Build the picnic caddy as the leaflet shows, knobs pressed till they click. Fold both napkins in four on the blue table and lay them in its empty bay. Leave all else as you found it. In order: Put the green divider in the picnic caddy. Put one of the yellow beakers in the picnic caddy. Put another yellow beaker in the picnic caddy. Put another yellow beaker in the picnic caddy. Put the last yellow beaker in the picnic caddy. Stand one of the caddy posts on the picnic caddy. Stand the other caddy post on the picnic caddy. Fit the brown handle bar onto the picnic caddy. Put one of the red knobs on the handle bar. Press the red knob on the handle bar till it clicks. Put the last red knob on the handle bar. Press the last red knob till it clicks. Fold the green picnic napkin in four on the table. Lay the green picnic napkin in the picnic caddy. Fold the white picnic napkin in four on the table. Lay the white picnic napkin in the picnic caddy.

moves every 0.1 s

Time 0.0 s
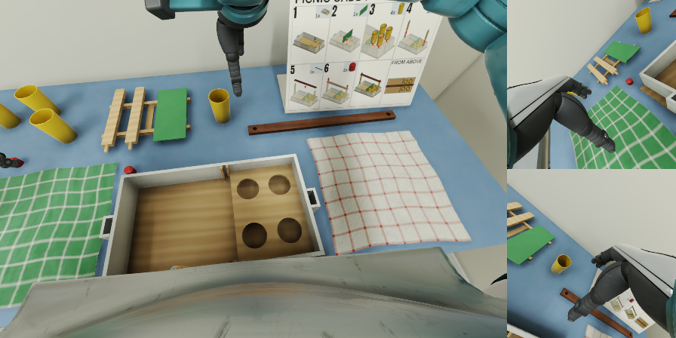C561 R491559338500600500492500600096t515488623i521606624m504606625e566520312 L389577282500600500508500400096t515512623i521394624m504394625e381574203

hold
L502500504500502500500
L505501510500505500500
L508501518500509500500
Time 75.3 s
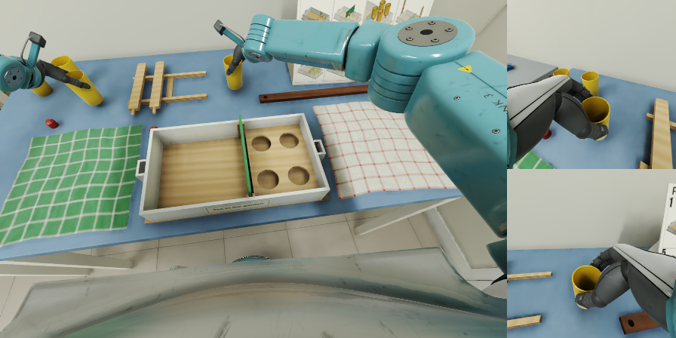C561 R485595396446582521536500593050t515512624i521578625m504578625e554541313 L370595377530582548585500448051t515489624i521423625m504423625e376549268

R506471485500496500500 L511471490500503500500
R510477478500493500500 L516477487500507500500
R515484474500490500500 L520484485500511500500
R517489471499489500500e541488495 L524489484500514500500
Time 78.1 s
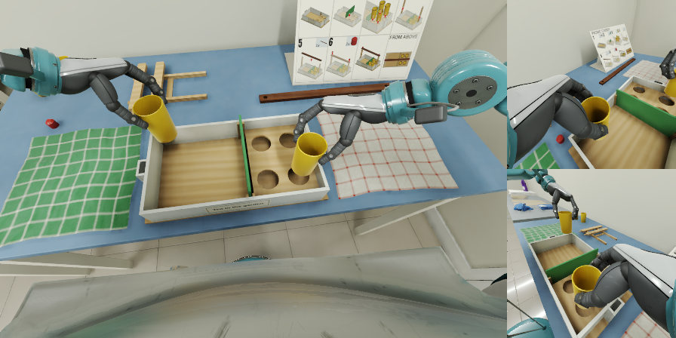C561 R528582307455582464438500578050t516512624i521578625m504577625e627531271 L450572324554582481466500406051t515489624i521423625m504423625e369541255

R500524499 L520498488500510500500e504502510
R500517501t500510499 L514498492500507499500
R500508501 L507499496
hold
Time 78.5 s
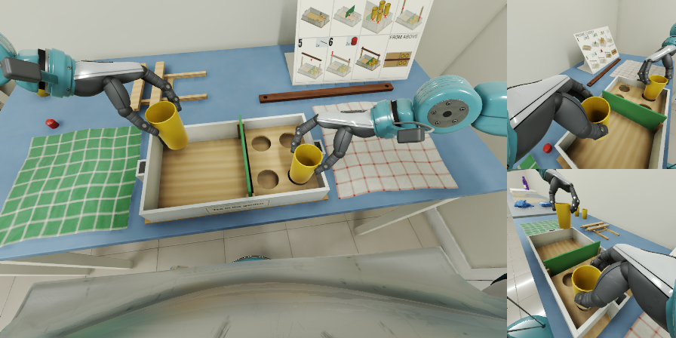C561 R528590307455582464437500578050t516512624i521578625m504577625e627533272 L456572320552582475457500410051t515489624i521423625m504423625e370542258

R500500500 L500500500
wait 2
R500502501
R500504501
R500505501
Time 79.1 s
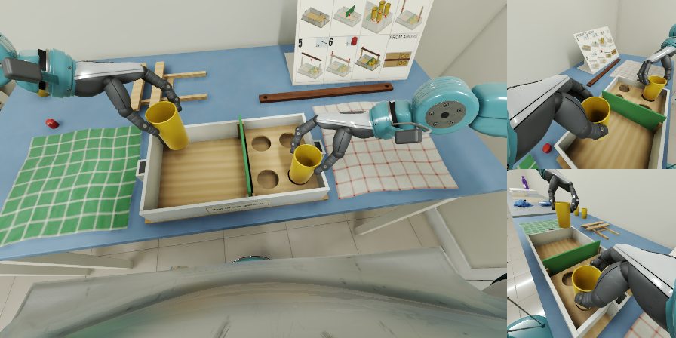C561 R528591307455582464437500578050t516512624i521578625m504577625e627534273 L456572320552582475457500410051t515489624i521423625m504423625e370542258

R500505501
R500505501
R500505500
R500505500
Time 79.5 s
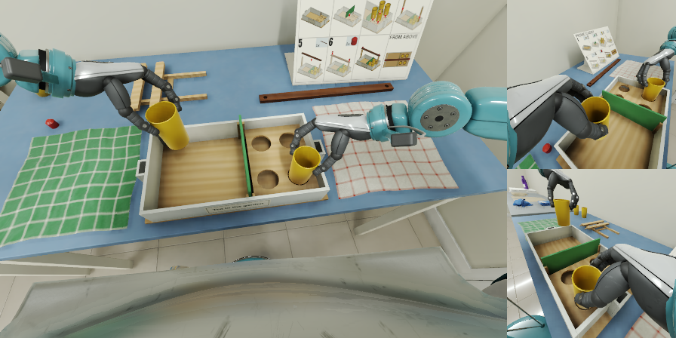C561 R528593308455582464437500578050t516512624i521578625m504577625e626534273 L456572320552582475457500410051t515489624i521423625m504423625e370542258

R500505500
R500505500
R500505500e498498503
R500504500
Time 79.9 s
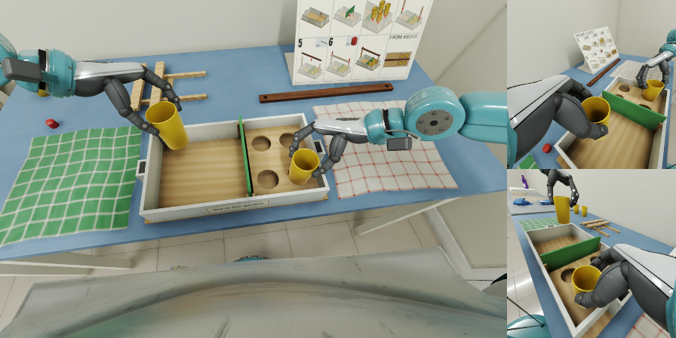C561 R528595308455582464437500578050t516512624i521578625m504577625e626534274 L456572320552582475457500410051t515489624i521423625m504423625e370542258

R500504500
R500505500
R500505500t499510499
R500505500
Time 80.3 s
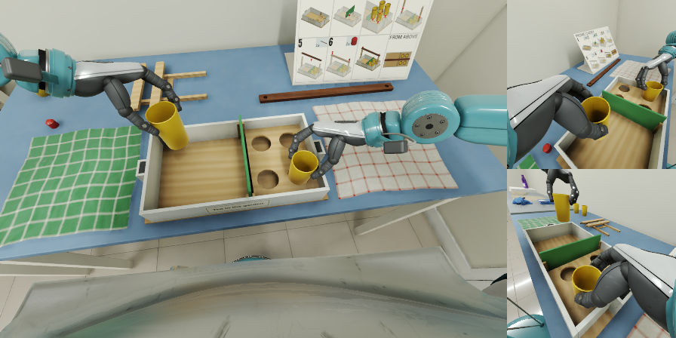C561 R528597308455582464437500578050t516512624i521578625m504577625e626535275 L456572320552582475457500410051t515489624i521423625m504423625e370542258

R500505500
R500505500
R500505500
R500505500
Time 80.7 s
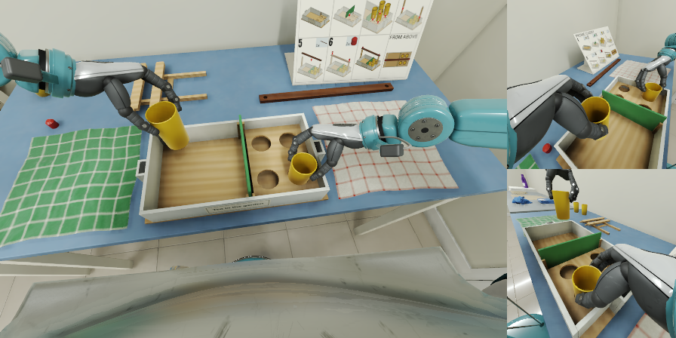C561 R528599308455582464437500578050t515512624i521578625m504578625e625535275 L456572320552582475457500410051t515489624i521423625m504423625e370542258

R500505500
hold
R500499500
hold
